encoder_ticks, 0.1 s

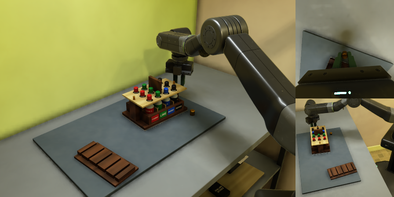R joints 61 75 24 0 81 44, 362 -692 62, 0 0 -100, -96 27 0, 18. Torso joints 507. Base. Camera 396 431 621, 8 -87 -48, -100 -8 -2
2746,2902,2325,2045,2965,2554,18,507,0,0,2048

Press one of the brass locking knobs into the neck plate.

2740,2852,2343,2045,2998,2561,0,507,0,0,2048
